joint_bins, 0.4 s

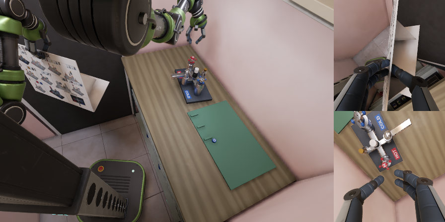R joints 17 55 40 -40 -88 -100, 718 -486 1131, 0 0 -100, 12 99 0, 22, tips 0 -20 145, 12 19 147, -12 18 147. L joints -8 -4 143 -5 -104 160, 406 223 1186, -4 29 -96, 94 -32 -13, 0, tips 0 7 144, 12 -6 146, -12 -7 146. Torso joints 810. Base. Camera -175 -321 1671, 56 -4 -82, 5 -100 8

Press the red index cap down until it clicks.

128 128 123 128 131 131 45 128 128 128 128 128 128 128 128 128 128 125 126 128 133 129 0 128 128 128 128 128 128 128 128 128 136 128 128 128
